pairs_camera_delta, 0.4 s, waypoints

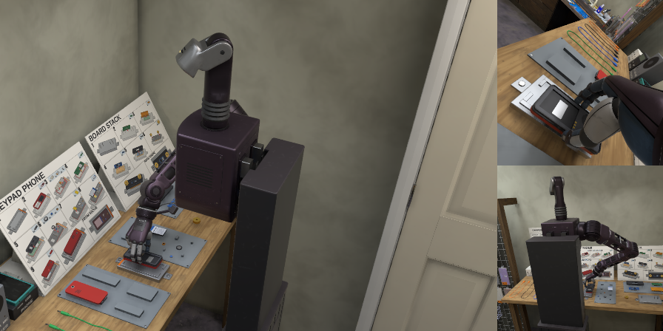R -328 276 1741, -5 86 50, -34 46 -82, 43, tips 13 12 104, 20 67 105, 6 68 105, -8 35 47, -18 35 43. Base. Camera 2077, 9 -84 -53

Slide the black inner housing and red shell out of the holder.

position x=-16 y=-30 z=+47 rotation rx=-0.2 ry=+0.1 rz=-0.2 grip=-15 thumb thumb_x=+1 thumb_y=+11 thumb_z=-1 index index_x=+0 index_y=-6 index_z=-1 middle middle_x=+0 middle_y=-3 middle_z=+0 ring ring_x=+0 ring_y=-1 ring_z=+0 little little_x=+1 little_y=-1 little_z=+0 | base forward=+0 left=+0 turn_left=+0.0
